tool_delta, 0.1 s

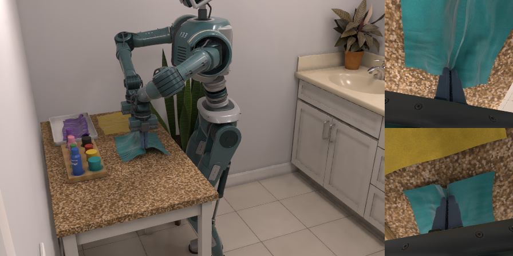R -263 730 1670, 0 100 0, 95 0 31, 2. L -204 730 1486, -1 100 -1, 95 1 31, 2. Base. Camera 785, 0 40 91, 100 1 0

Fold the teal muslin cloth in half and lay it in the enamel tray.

R500500480500500500498 L500499480500500500498
